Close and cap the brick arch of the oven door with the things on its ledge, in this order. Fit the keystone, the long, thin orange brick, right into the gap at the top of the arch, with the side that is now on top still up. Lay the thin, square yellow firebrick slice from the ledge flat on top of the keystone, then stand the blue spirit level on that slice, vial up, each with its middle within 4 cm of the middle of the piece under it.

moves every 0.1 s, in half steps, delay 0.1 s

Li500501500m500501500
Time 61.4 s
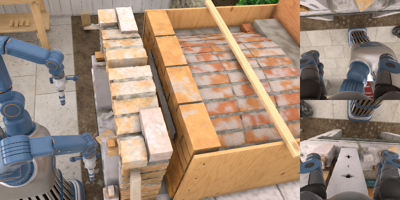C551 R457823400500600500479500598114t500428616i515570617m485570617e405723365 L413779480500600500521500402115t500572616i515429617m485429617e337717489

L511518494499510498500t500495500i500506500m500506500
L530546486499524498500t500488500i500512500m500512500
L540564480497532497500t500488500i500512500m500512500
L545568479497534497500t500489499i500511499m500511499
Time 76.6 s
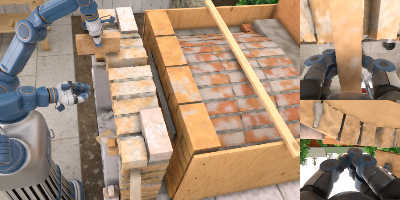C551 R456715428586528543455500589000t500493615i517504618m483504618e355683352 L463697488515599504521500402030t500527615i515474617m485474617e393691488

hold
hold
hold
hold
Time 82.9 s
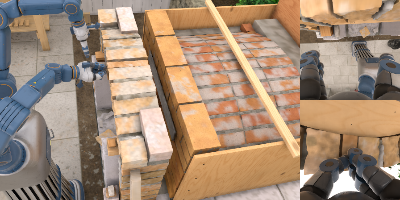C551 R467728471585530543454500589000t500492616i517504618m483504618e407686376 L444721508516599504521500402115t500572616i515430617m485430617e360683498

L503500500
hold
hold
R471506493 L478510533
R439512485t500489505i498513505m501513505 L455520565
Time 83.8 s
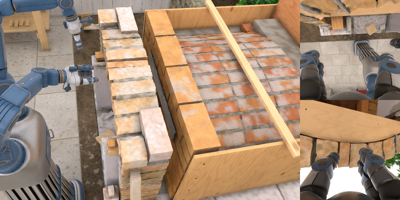C551 R451735468584533544453500588074t500448622i515544625m484545625e402684374 L430727528516599503521500402115t500572616i515430617m485430617e351682497

R490576498493494511500m500524493 L453524575
R496582501492494512500i500515494m500514495 L455520571
R494584502492496512500i500510495 L467512542
R490582500493496511500m500504498 L486502514
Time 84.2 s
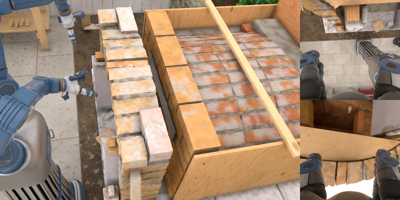C551 R449755468578543545450501586114t500429616i515565620m485570618e409687379 L421731542516599503521500402115t500572616i515430617m485430617e348682496

R493582498495494512500
R496584498493494514500
R497584500492494512500
R496584501492494512500
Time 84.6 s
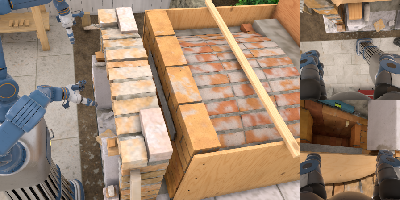C551 R448774468572553546446501584114t500429616i515567620m485570618e419694385 L421731542516599504521500402115t500572616i515430617m485430617e348682496

R493584501495494512500
R494580499495494512500
R499578496493494511500
R502578496493494511500
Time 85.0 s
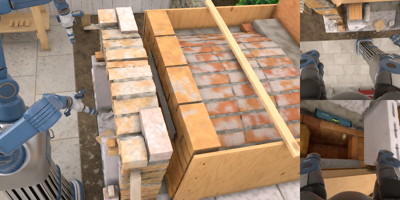C551 R448792467565561546442500581114t500428616i515567620m485570618e429703390 L421731542516599504521500402115t500572616i515430617m485430617e348682496

R505576496493494511500
R507574496493494511500
R509570495493496511500
R509568492493496511500
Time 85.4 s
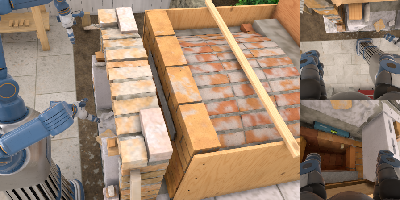C551 R449806467558567545439499579114t500428616i515567619m485570618e437714392 L421731542516599504521500402115t500572616i515430617m485430617e348682496

R512568493493494511500i500503498
R516566492495494509500i500503498
R518564490495496509500i500503498
R520562489495496509500
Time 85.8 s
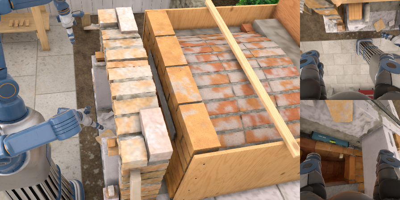C551 R453823465550574544436498577114t500428616i515567620m485570618e443724393 L421731542516599504521500402115t500572616i515430617m485430617e348682496

R520562489495496509500
R518562490493496511500
R519562492493494511500
R521564491495494509500
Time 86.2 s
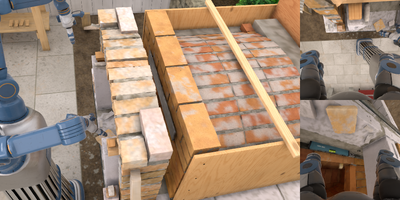C551 R458837463543580542433496574114t500428616i515567620m485570618e447733392 L421731542516599504521500402115t500572616i515430617m485430617e348682496

R520564489495496509500
R520562489495496509500
R519560492495496509500
R518558490495496509500
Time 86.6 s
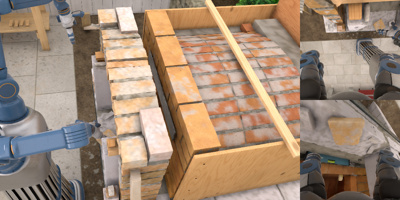C551 R462850461536584540432495573114t500428616i515567620m485570618e449743393 L421731542516599504521500402115t500572616i515430617m485430617e348682496

R511536494
hold
R500498500500500500500
hold
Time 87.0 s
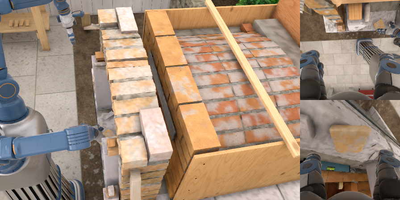C551 R464854460534585540431494572114t500428616i515567619m485570618e450746393 L421731542516599504521500402115t500572616i515430617m485430617e348682496

hold
Ri500503498
Ri500503498
R501500502i500503498 L497500500
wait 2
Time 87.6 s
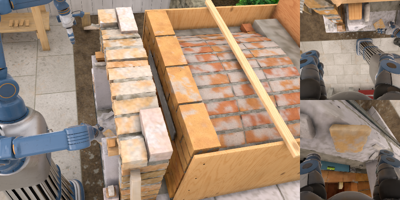C551 R464854461534585540431494572114t500428616i515567620m485570618e450746394 L421731542516599504521500402115t500572616i515430617m485430617e348682496

hold
hold
R508520509
R515538519498500501500
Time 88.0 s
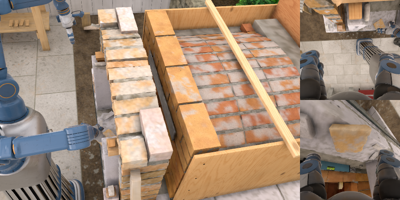C551 R465856461534585540431494572114t500428616i515567620m485570618e450747394 L420731542516599504521500402115t500572616i515430617m485430617e348682496

R515542519
R511538514
R505532509
R504528505
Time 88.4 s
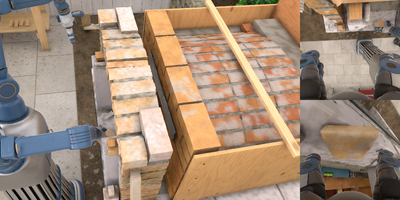C551 R467865465533586539431494572114t500428616i515567620m485570618e450755399 L421731542516599504521500402115t500572616i515430617m485430617e348682496

R503526503
R503524503
R501514502
hold
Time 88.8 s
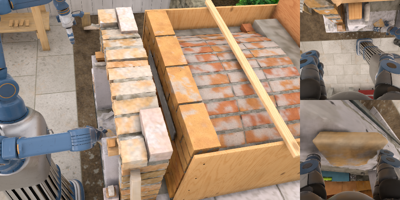C551 R468870466533586539431494572114t500428616i515567619m485570618e450760399 L421731542516599504521500402115t500572616i515430617m485430617e348682496

R500500500i500503498
Rt500501501i500500498m500498500
Rt500506500i500498498m500495500
hold
Rm500496499
